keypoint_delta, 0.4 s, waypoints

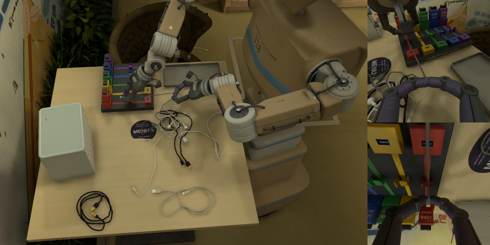R -216 1058 858, -56 83 -4, 7 -1 -100, 4, tips 0 -11 145, 0 9 146. L -28 1068 884, -80 54 26, 30 0 95, 0, tips 0 5 129, 0 -4 129. Base. Camera 1124, 1 82 57, 100 -1 0

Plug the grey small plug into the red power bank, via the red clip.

R491514503490493497488492506t500537475i500451453 L486501501500501500500501500t500479482i500531471 B500500500
